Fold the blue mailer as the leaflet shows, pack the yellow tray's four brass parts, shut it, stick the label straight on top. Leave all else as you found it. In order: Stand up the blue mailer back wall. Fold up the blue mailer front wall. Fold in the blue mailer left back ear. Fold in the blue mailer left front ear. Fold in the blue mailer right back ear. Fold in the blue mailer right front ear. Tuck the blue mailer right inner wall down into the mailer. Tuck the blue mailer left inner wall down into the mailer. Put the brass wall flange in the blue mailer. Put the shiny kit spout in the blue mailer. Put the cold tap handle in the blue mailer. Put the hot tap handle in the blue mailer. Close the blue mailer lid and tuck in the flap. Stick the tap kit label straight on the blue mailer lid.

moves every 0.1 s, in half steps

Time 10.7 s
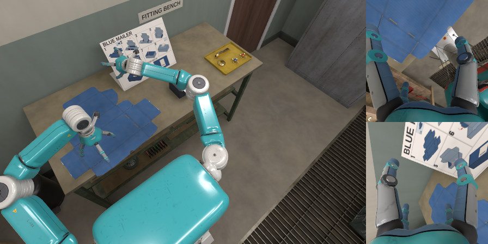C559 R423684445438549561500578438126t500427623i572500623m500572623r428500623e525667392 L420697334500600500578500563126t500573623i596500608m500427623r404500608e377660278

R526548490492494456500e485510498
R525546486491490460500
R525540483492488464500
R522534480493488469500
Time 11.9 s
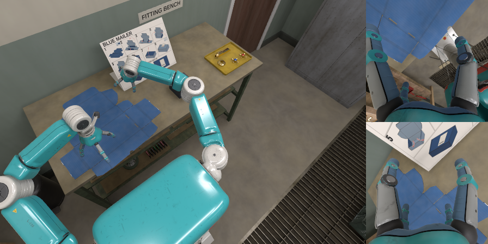C559 R434704436466585541554553434126t500427623i572500623m500572623r428500623e520669391 L420697334500600500578500563126t500573623i596500608m500427623r404500608e377660278

hold
hold
hold
hold
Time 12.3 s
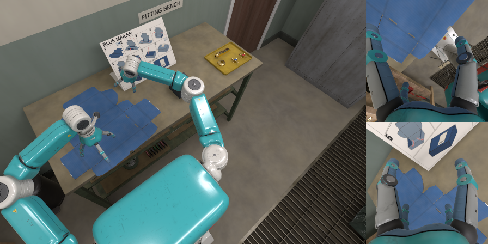C559 R434704435466585541554553434126t500427623i572500623m500572623r428500623e520669391 L420697334500600500577500563126t500573623i596500608m500427623r404500608e377660278

R501496499
R503492497
hold
hold
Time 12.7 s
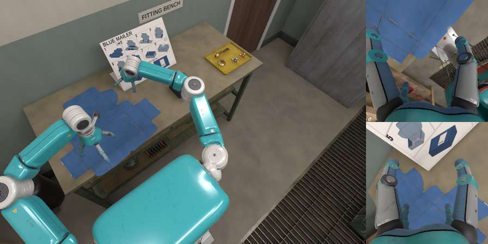C559 R434704435466585541554553434126t500427623i572500623m500572623r428500623e521669391 L420697334500600500577500563126t500573623i596500608m500427623r404500608e377660278

hold
R500524500t500505500i495500500m500495500r505500500 L481502506504486499500t500495500m500505500e490490483
R499552501t500512500i488500500m500488500r512500500 L460508512510470499500t500488500m500512500e482486471
R491578502t500511500i489500500m500489500r511500500 L437514520514454498500t500488500m500512500e475498466
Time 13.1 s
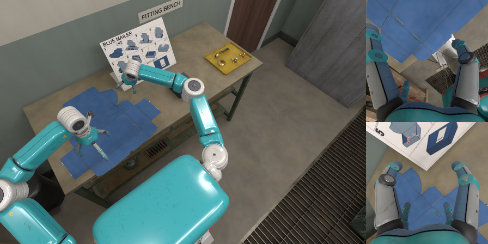C559 R434709435466585541554553434120t500433624i566500624m500566624r434500624e521671391 L416698336501600503570497571120t500567624i596500608m500433624r404500608e376658275

R486586505t500509499i490500499m500490499r510500499 L424518523517446498500t500490500m500511500e472510466
R486580505t500506500i490500500m500490500r510500500 L415520526518440499500t500494500m500511500e472516466
R487558504503498500500t500505500i489500500m500489500r511500500 L415520526518440499500t500495500m500511500e475514466
R494530500t500505500i488500500m500488500r512500500 L418520526520440498500t500495500m500511500e479518473
